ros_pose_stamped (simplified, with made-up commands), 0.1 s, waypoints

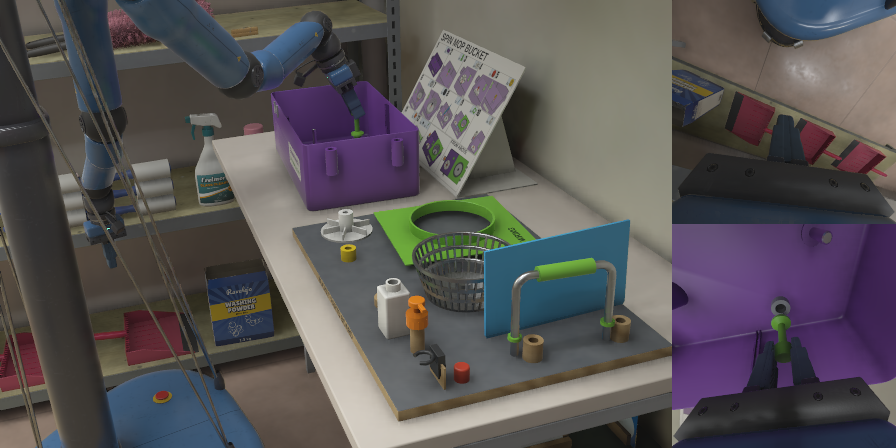R 649 92 918, 37 -10 -92, 26 97 0, 22. L 73 431 532, 0 0 -100, -100 -3 0, 0. Base. Camera -234 -1513 1487, 41 81 -43, 88 -47 -6
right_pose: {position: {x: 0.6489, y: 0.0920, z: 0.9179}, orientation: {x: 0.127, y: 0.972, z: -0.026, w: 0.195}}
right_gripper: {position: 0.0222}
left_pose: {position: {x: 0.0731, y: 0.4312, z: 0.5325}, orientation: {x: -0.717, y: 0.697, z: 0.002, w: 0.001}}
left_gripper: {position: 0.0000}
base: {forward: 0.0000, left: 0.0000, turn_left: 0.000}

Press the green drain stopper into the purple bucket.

right_pose: {position: {x: 0.6491, y: 0.0926, z: 0.9066}, orientation: {x: 0.127, y: 0.972, z: -0.026, w: 0.197}}
right_gripper: {position: 0.0000}
left_pose: {position: {x: 0.0730, y: 0.4310, z: 0.5325}, orientation: {x: -0.717, y: 0.697, z: 0.001, w: -0.002}}
base: {forward: 0.0003, left: 0.0004, turn_left: 0.000}
